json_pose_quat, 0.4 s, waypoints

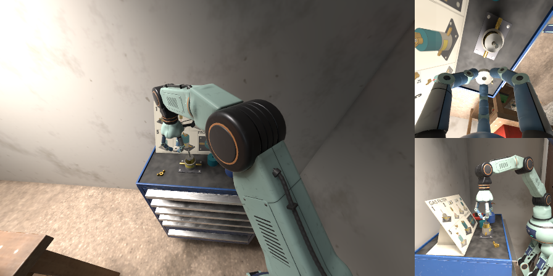R 536 253 138, 1 1 -100, -92 39 0, 26, tips 0 -20 146, 18 10 146, -19 11 146. Base. Camera 55 195 589, 75 -14 -65, -18 -98 0
{"arm": {"position": [0.536, 0.253, 0.138], "rotation": [0.006, -0.552, 0.834, 0.002], "gripper": 0.026, "thumb": [0.000, -0.020, 0.146], "index": [0.018, 0.010, 0.146], "middle": [-0.019, 0.011, 0.146]}, "base": [0.000, 0.000, 0.000]}

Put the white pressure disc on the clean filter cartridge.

{"arm": {"position": [0.522, 0.197, 0.138], "rotation": [0.002, -0.552, 0.834, 0.002], "gripper": 0.011, "thumb": [0.000, -0.012, 0.143], "index": [0.008, 0.004, 0.141], "middle": [-0.009, 0.005, 0.142]}}
